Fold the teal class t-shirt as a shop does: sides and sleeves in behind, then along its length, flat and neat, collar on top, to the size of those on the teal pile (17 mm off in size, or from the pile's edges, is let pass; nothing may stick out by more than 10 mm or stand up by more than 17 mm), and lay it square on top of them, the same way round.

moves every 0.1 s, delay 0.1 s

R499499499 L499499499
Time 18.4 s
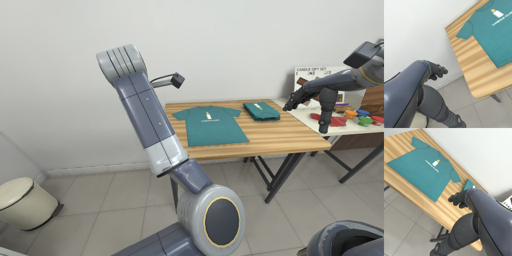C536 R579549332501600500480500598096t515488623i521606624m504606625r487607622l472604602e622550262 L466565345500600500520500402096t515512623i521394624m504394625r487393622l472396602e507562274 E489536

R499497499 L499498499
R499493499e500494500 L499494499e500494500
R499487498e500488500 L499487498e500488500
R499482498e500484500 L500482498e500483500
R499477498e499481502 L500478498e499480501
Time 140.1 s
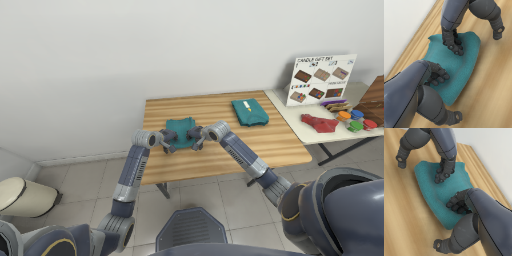C552 R503654345500600500431500572070t515504624i520589625m504589625r488590621l473591608e577624276 L471654341500600500456500410070t515495624i520410625m504411626r487410622l472409608e440632249 E492552

hold
R500502499499500499500i501500500
hold
hold
Li500500499
B499500500
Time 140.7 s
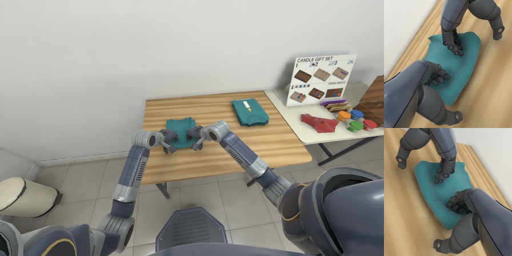C552 R503654345500600500431500572069t515504624i521589625m504589625r488590621l473591608e577624276 L472654341500600501456501410069t515495624i521411626m504411625r487410622l472409608e440632249 E492552

B497500500
R500502498i500501500 Lm500499500 B496500500
Li501500500 B495500500
B494500500
Rm500499500 Lm501501500 B493500500
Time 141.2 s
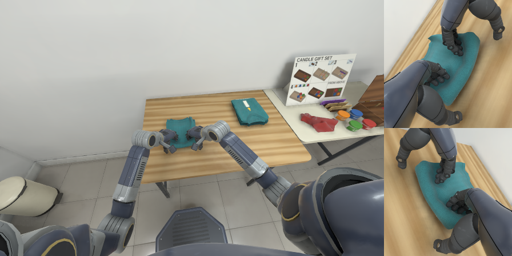C552 R503654345500600500431500572071t515504624i521590625m504590626r488590621l473591608e577624276 L471654341500600501456501410070t515495624i521410625m503410625r487410622l472409608e440632249 E492552

Ri500499501 B492500500
B491500500
Li500501501m500502500 B491500500
Ri500498500m501498500 B490500500
Rm501497500 B490500500
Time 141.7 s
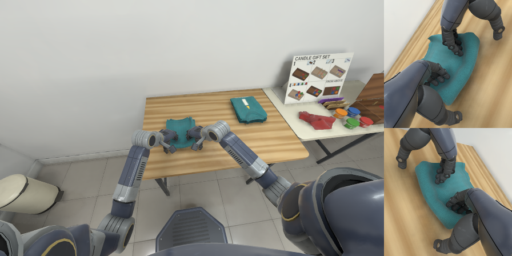C552 R503654345500600500431500572071t515504624i521590626m504591625r488590621l473591608e577624276 L471654341500600501456501410070t515495624i521410626m504410625r487410622l472409608e440632249 E492552

B490500500
Ri500499499 Li500501500 B490500500
B490500500
B490500500
Li500501499 B491500500
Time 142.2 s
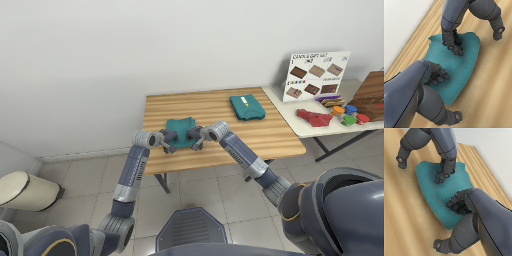C552 R503654344500600500431500572070t515504624i521589625m504590625r488590621l473591608e577624276 L471654341500600501456501410070t515495624i521411626m504410625r487410622l472409608e440632249 E492552

B491500500
B492500500
B493500500
Ri500499501 B495500500
Lm501502501 B496500500
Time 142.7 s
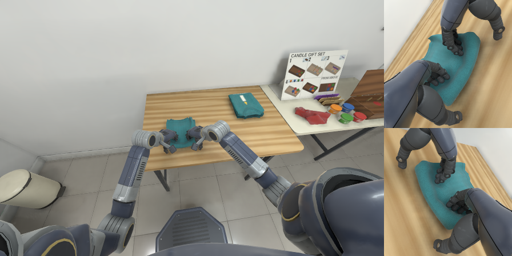C552 R503654345500600500431500572070t515504624i521589625m504590625r488590621l473591608e577624276 L471654341500600501456501410070t515495624i521411625m504411625r487410622l472409608e440632249 E492552

B497500500
Li500500501 B497500500
Ri501499500m500498501
hold
Lm500501500 B499500500
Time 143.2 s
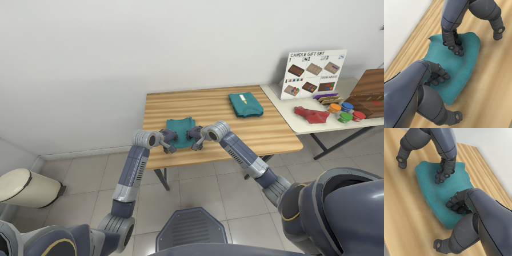C552 R503654345500600500431500572070t515504624i521589626m504590625r488590621l473591608e577624276 L471654341500600501456501410070t515495624i521411626m505411626r487410622l472409608e440632249 E492552

Ri500499500 B498500500
B496500500
B495500500
B494500500
Lm500502499 B493500500
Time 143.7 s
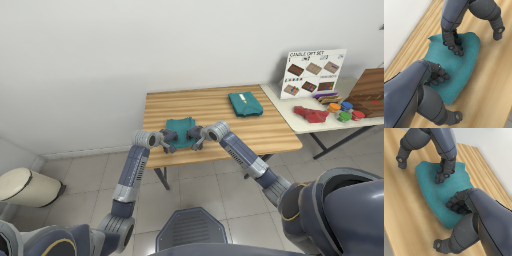C552 R503654344500600500431499572070t515504624i521589626m504589626r488590621l473591608e577624276 L472654341500600501456501410070t515495624i521411626m504411626r487410622l472409608e440632248 E492552

Rm500498500 B492500500
B492500500
Li500501499 B492500500
B491500500
Ri500500499 Lm499500500 B490500500
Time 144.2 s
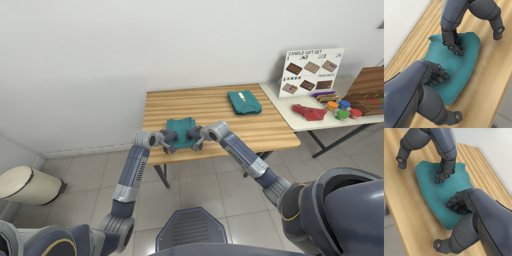C552 R503654344500600500431500572069t515504624i521589626m504589625r488590621l473591608e577624276 L472654341500600501456501410069t515495624i521411625m504412625r487410622l472409608e440632249 E492552

Rm501498500 Lm499500501 B489500500
B489500500
Li501500501m500500501 B490500499
Ri500500501m500499500 B490500499
B490500500
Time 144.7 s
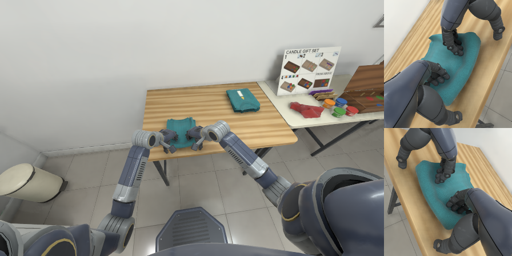C552 R503654345500600500431500572069t515504624i521589625m504589625r488590621l473591608e577624277 L471654341500600501456501410070t515495624i521411625m503410625r487410622l472409608e440632249 E492552

Lm501501500 B490500501
B491500500
B491500500
Rm500499501 B492500500
Li500501500 B493500500
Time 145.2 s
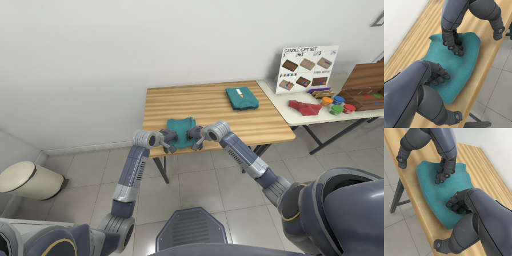C552 R503654344500600500431500572070t515504624i521590625m504589625r488590621l473591608e577624276 L471654341500600501456501410070t515495624i521410626m504410625r487410622l472409608e440632249 E492552

B493500500
B494500500
Ri500499500 Lm500502500 B495500500
Rm501498500 B497500500
B498500500
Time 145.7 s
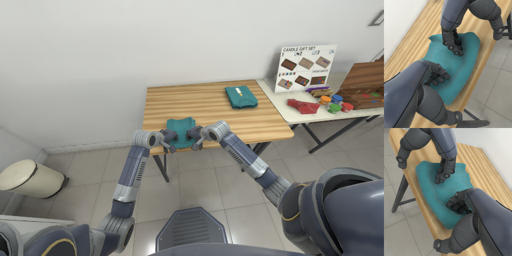C552 R503654345500600500431500572070t515504624i521590625m504590625r488590621l473591608e577624276 L471654341500600501456501410070t515495624i521411626m504411625r487410622l472409608e440632249 E492552

hold
B497500500
Ri500499500 B488500500
Li500501500 B479500500
B478500500
